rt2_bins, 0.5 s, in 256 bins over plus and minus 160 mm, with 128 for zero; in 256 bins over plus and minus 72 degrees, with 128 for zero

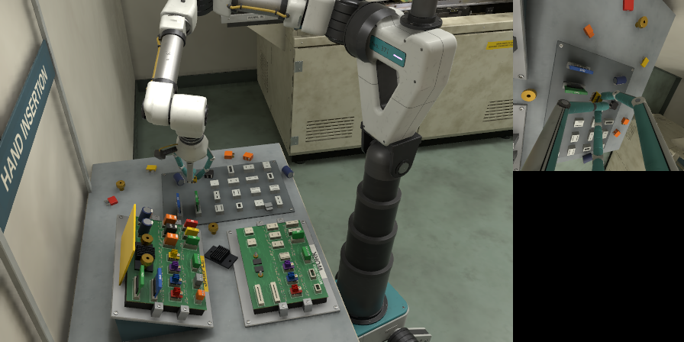R 465 -232 89, -8 -38 -92, -48 -80 37, 14, tips 0 17 188, 11 4 201, -11 5 201. Base. Camera 758 748 892, -35 -71 -61, -89 45 -1

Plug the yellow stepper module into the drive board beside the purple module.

0 140 103 85 121 141 152 255 128 128 128 128 128 128 128 128 128 128 128 128
